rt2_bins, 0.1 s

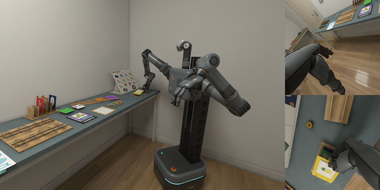R 239 -558 854, 85 34 -40, -32 -27 -91, 0, tips 17 41 123, 24 53 125, 6 52 124, -14 43 56. L 386 468 1045, 0 0 -100, -100 0 0, 96, tips 17 13 122, 29 -106 123, 6 -107 125, -18 -107 121. Base. Camera 814 1023 1257, -34 -90 -27, -94 34 3

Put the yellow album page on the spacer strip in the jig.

0 128 128 127 128 128 128 255 128 128 128 128 128 128 128 128 128 128 128 128 128 128 128 128 128 128 0 128 128 128 128 128 128 128 128 128 128 128 128 128 128 128
